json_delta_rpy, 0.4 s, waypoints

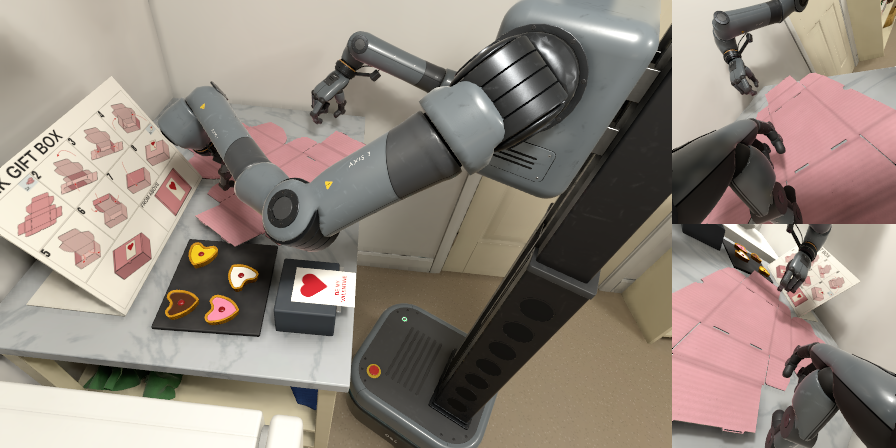R 578 -189 67, 5 -3 -100, 42 91 -1, 29, tips 18 15 108, 27 77 109, 6 44 75, -13 40 67. L 582 174 64, 0 -1 -100, 3 100 -1, 28, tips 17 -16 108, 27 -77 109, 6 -44 75, -13 -40 67. Base. Camera 33 660 646, 35 -61 -71, -84 -55 6

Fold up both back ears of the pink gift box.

{"right": {"position": {"x": 39.6, "y": 13.3, "z": -49.0}, "rotation": {"roll": 6.8, "pitch": 0.0, "yaw": 3.1}, "grip": 0.29, "thumb": {"thumb_x": 0.7, "thumb_y": 0.8, "thumb_z": -0.6}, "index": {"index_x": -0.3, "index_y": 0.0, "index_z": 0.2}, "middle": {"middle_x": 0.0, "middle_y": -0.1, "middle_z": 0.2}, "ring": {"ring_x": 0.0, "ring_y": 0.0, "ring_z": -0.4}}, "left": {"position": {"x": 32.1, "y": -10.6, "z": -46.5}, "rotation": {"roll": -5.2, "pitch": -0.2, "yaw": -0.1}, "thumb": {"thumb_x": 0.4, "thumb_y": -0.5, "thumb_z": -0.6}, "index": {"index_x": -0.2, "index_y": -0.2, "index_z": -0.2}, "middle": {"middle_x": 0.0, "middle_y": 0.0, "middle_z": 0.1}, "ring": {"ring_x": 0.0, "ring_y": 0.0, "ring_z": -0.7}}}
